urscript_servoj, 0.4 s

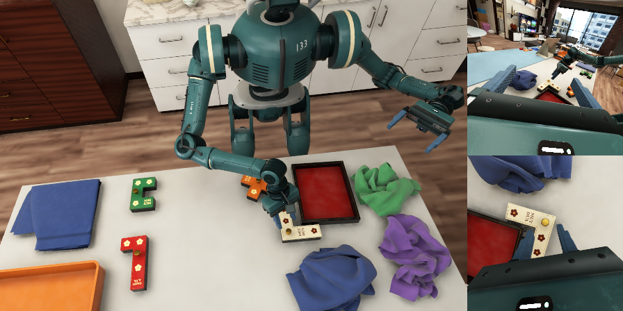R joints 52 20 -62 93 -137 84 32, 521 -35 860, 33 17 -93, 46 -89 0, 46. L joints -13 44 36 113 -57 69 -59, 398 332 1079, 56 -83 -7, -83 -56 -2, 110. Torso joints 401. Base. Camera 905 -179 1785, -58 0 -81, 9 99 -6
servoj([0.9111, 0.3506, -1.0844, 1.6198, -2.3892, 1.4595, 0.5592]) # right
rq_move(149) # right
servoj([-0.2266, 0.7622, 0.6317, 1.9751, -0.9869, 1.2112, -1.0214]) # left
rq_move(0) # left
set_torso([0.401])
set_base([0.000, 0.000, 0.0000])

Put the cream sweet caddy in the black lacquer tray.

servoj([0.9046, 0.3398, -1.0930, 1.5898, -2.3996, 1.4354, 0.5525]) # right
